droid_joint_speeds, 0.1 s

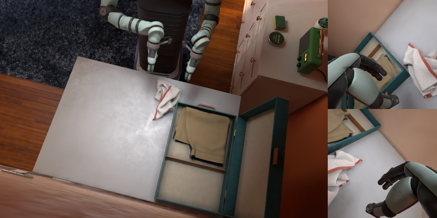R joints 49 19 -53 98 53 -117 112, 478 -19 219, 0 1 -100, 99 -14 0, 40, tips 13 13 105, 18 66 106, 4 66 105. L joints 24 9 -7 105 43 -107 43, 500 175 220, 0 0 -100, -99 15 0, 41, tips 13 -12 104, 18 -66 105, 4 -66 105. Torso joints 355. Base. Camera 1144 24 1495, -32 3 -95, -10 99 7

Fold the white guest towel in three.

[0.02, -0.03, -0.01, -0.03, 0.00, -0.01, 0.01, 0.50, 0.000, 0.000, 0.000, 0.000, 0.000, 0.000, 0.000, 0.000, 0.000, -0.01, 0.02, 0.02, 0.00, 0.02, 0.02, -0.02, 0.50, 0.000, 0.000, 0.000, 0.000, 0.000, 0.000, 0.000, 0.000, 0.000, 0.000, 0.109, -0.251, 0.56]
